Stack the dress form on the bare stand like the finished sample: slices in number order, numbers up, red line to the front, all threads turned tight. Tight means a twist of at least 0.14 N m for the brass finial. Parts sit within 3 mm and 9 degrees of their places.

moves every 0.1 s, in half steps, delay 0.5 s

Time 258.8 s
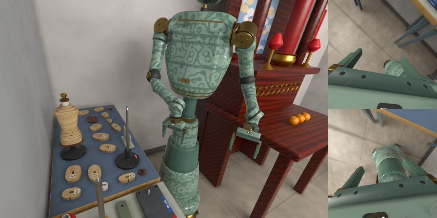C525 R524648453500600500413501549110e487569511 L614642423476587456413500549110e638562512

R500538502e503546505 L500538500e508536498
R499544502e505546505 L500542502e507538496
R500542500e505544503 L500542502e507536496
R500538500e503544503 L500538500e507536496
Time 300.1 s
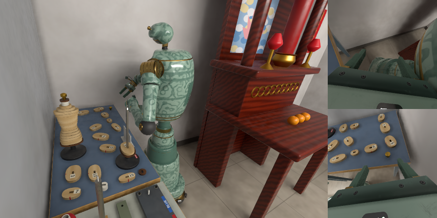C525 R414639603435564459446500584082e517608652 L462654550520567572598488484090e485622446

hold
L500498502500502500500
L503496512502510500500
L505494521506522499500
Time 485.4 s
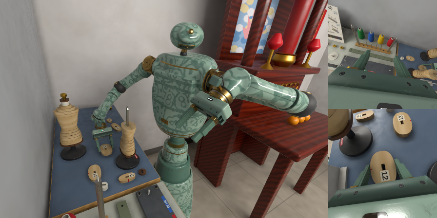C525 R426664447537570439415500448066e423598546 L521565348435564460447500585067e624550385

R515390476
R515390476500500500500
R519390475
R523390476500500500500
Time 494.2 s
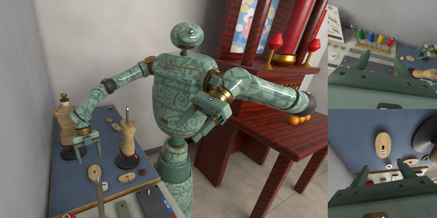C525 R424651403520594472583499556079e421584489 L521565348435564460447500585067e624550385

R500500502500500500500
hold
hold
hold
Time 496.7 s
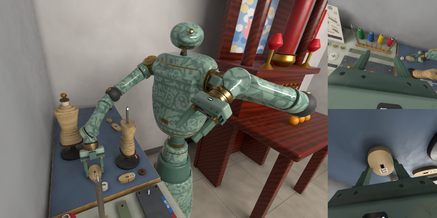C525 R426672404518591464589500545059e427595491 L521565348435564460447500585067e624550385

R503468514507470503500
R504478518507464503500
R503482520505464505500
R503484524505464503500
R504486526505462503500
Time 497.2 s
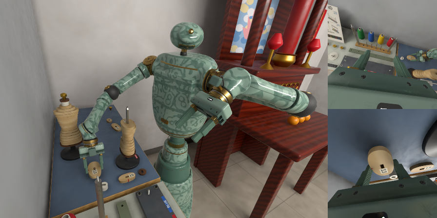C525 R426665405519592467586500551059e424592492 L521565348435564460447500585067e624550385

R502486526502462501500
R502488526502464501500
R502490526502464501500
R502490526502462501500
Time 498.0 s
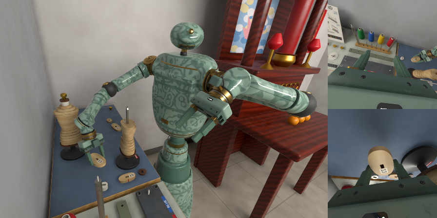C525 R427658415528595485547500588059e421588493 L521565348435564460447500585067e624550385

R502496526502464501500
R502496526500462500500
R500496527500462500500
R498498527500464500500
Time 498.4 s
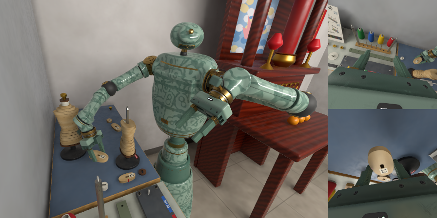C525 R428657420530595493521500598059e420587494 L521565348435564460447500585067e624550385

R498498527502464500500
R500500527502464500500
R498502527500462500500
R498502527500462498500
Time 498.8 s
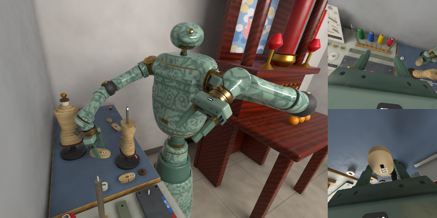C525 R428656426530595502493500600059e420587495 L521565348435564460447500585067e624550385

R496502528501464498500
R496504528501464498500
R496506528501464498500
R496506528502464500500
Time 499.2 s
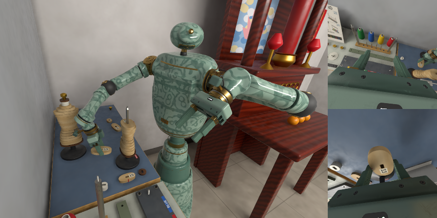C525 R427656432528595511465500594059e419587496 L521565348435564460447500585067e624550385

R495508530502464500500
R495508530503464497500
R493510530503462497500
R493512530503462497500
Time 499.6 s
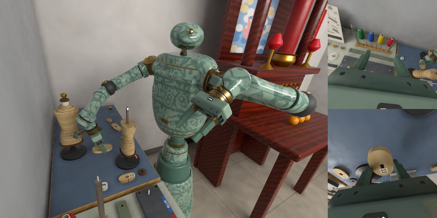C525 R427657438526595519441500581059e419588497 L521565348435564460447500585067e624550385

R493512530503464497500
R491512533505464497500
R491512531506464499500
R491516531506466499500
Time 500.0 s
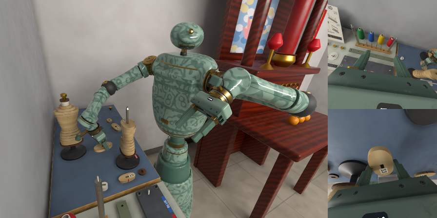C525 R425659444520594527421500561059e419589499 L521565348435564460447500585067e624550385

R494528526506474499500
R496538517506482499500
R497536507
R500530502500498500520
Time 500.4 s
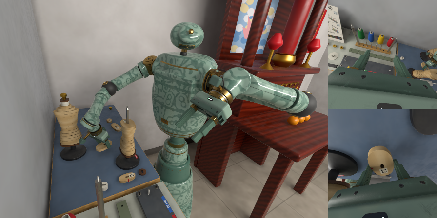C525 R424662451514593535407500537059e419590501 L521565348435564460447500585067e624550385

R500516500
hold
hold
hold
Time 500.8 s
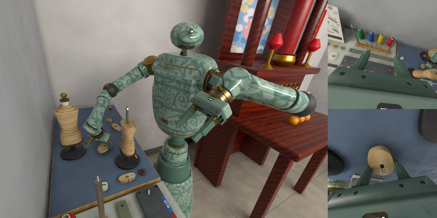C525 R423670454510591540403500523059e421594500 L521565348435565460447500585067e624550385

R500500502
hold
hold
hold
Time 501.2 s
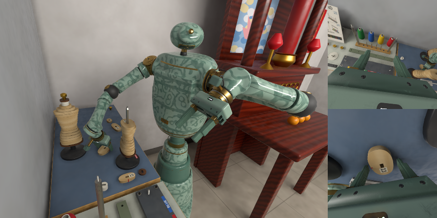C525 R422672454510591540403500523079e422595500 L521565348435564460447500585067e624550385

R500500500490500502500
R500500498479500505500
R500500498469500507500
R499500496465500508500
R499500496463500509500
R499500494463500509500
R499500496463500509500
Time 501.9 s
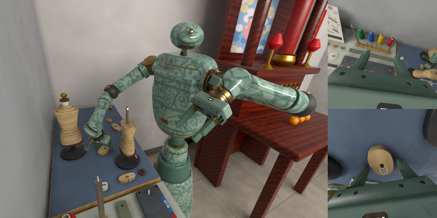C525 R422672454508593535403500523079e420595504 L521566348435564460447500585067e624550385

R499498496464500506500
R499498496463500507500
R499498496463500509500
R499498496463500509500
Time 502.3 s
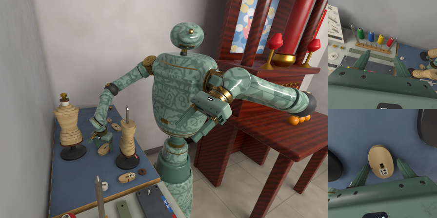C525 R422672453502599510403500523079e418596519 L521565348435564460447500585067e624550385

R499498496465500508500
R500500498467500508500
R500500498471500507500
R500498498479500505500
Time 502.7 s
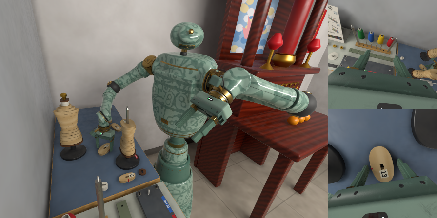C525 R422672452496598483403500524079e418596532 L521565348435564460447500585067e624550385

R500500500484500504500
R500500502488500503500
R500500502490500502500
R500500500490500502500
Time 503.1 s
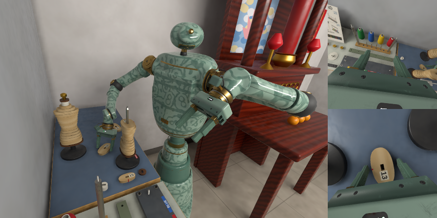C525 R422671451490591459403500523079e421597543 L521565348435564460447500585067e624550385

R500500500488500503500
R500500500488500503500
R502500500490500502500
R500500500490500502500
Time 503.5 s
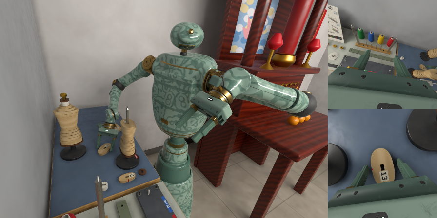C525 R422671451488585449403500523079e422597547 L521565348435564460447500585067e624550385

R500500502490500502500
R500500502488500503500
R500500502488500503500
R500500502490500502500
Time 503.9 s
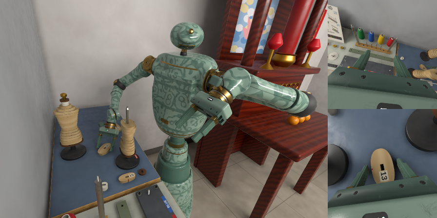C525 R422671451486581443403500523079e424598549 L521565348435564460447500585067e624550385

R500500500490500502500
R500500500490500502500
R500500502490500502500
hold
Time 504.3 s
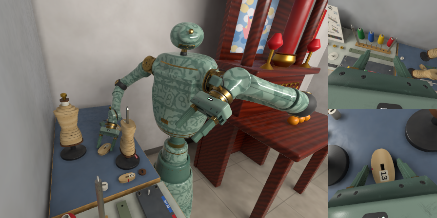C525 R422671451485576436403500523079e426599552 L521565348435564460447500585067e624550385

hold
hold
R500500500500500502477
hold
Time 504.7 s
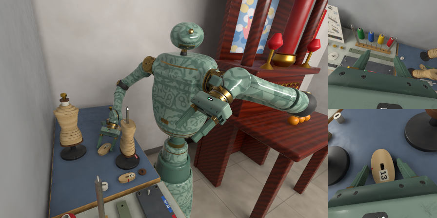C525 R422671451484571431403500523079e428600555 L521565348435564460447500585067e624550385

hold
hold
hold
R498500500500500500496
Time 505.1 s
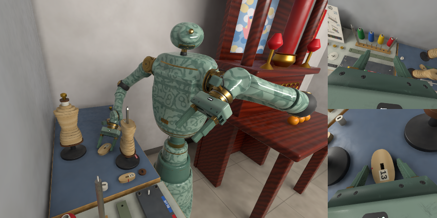C525 R422671452483569430403500523072e429601555 L521565348435564460447500585067e624550385

hold
hold
hold
hold
R502468500500498500500
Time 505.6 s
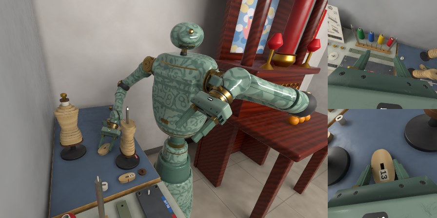C525 R422671452483569430403500523059e429601555 L521565348435564460447500585067e624550385

R503432497500494500500
R512406491500486500500
R521396483500478500500
R528390477500474498500
R529390475500472498500
R527390473500474498500
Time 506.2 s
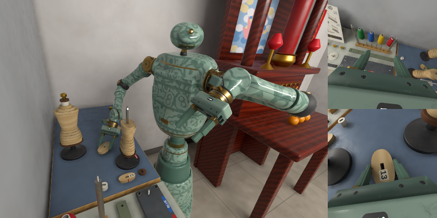C525 R422664451484569430402500521059e426597556 L521565348435564460447500585067e624550385

R525392474501476498500e469446481
R525392474501476498500
R523390474502476500500
R525390474502478500500
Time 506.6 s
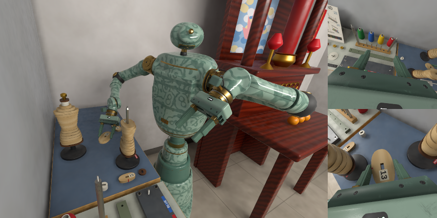C525 R427641447497569428400500504059e418584556 L521565348435564459447500585067e624550385

R527390473504478499500
R531390472504478499500
R535390473502478500500
R548396475500478500500
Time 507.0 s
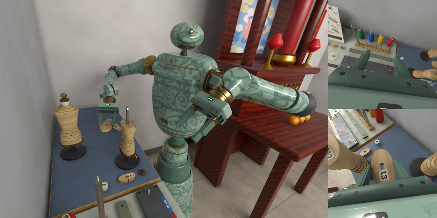C525 R432618442510570429401501487059e412574551 L521565348435564459447500585067e624550385

R561404478500478500500
R577420480498476500500
R591438483496474499500
R584460489493478497500
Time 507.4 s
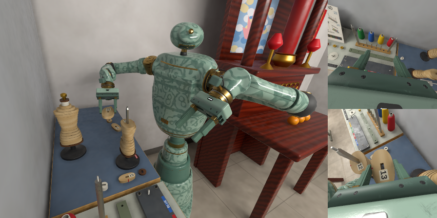C525 R438595436520572434404501472059e408567542 L521565348435564459447500585067e624550385

R567478495495484497500
R536490498
R512496499498496500500
R502500501
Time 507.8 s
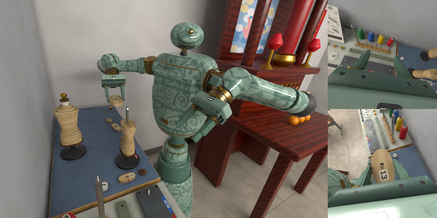C525 R454578432531571437410500456059e405561528 L521565348435564459447500585067e624550385

hold
hold
R500498500
hold
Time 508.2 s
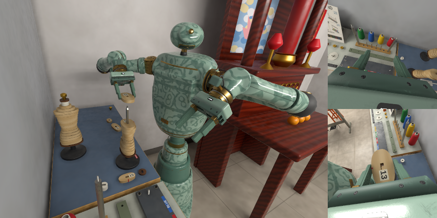C525 R463575431537570438414500449059e405560522 L521565348435564460447500585067e624550385

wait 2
R499520502
R497542505500502500500
R497546505
R499538502
R500534502
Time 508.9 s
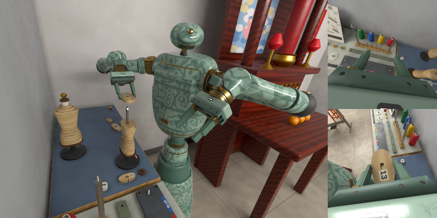C525 R463575431537570438414499449059e405560522 L521565348435564460447500585067e624550385

R502538501
R502546501
R500558500
R498572500
